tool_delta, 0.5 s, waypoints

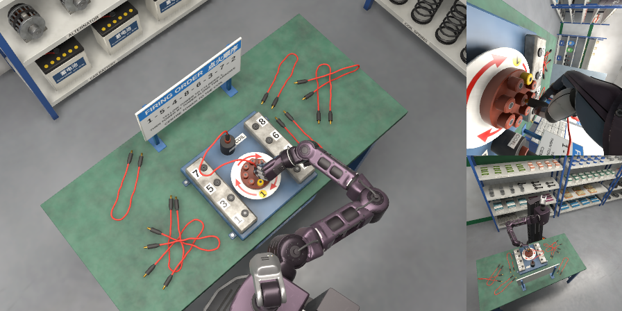R 101 1607 601, -66 64 40, -49 4 -87, 3, tips 13 29 104, 13 50 105, 5 38 53, -8 36 47, -18 35 43. Base. Camera 1744, 1 93 38, 100 -1 0

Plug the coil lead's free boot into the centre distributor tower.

R514495510500510500497t505522491i504478490m500500500r500500500l501499501 B500500500
